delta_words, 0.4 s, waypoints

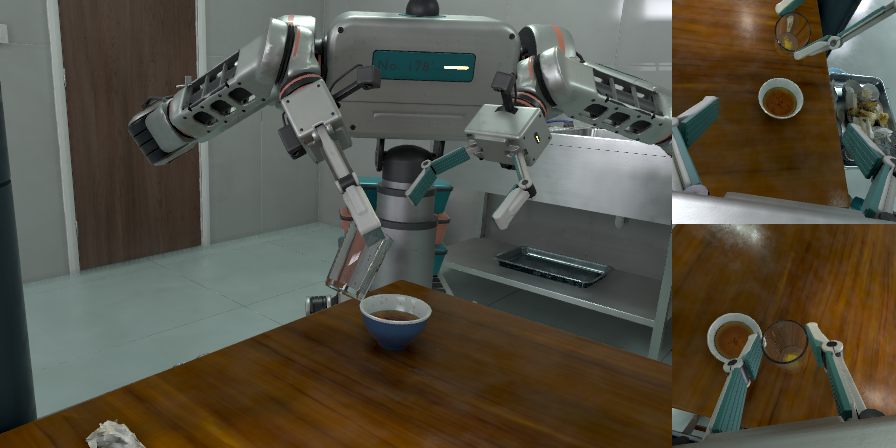R 45 169 667, 44 75 -49, -19 -45 -87, 56. L 163 171 756, -58 68 -44, -61 0 79, 144. Camera 1093, 1 25 97, 100 -3 0

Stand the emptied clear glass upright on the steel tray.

R left 104 down 45 away 82 tipaway 6 cw 27 tipright 16 close 10 L right 0
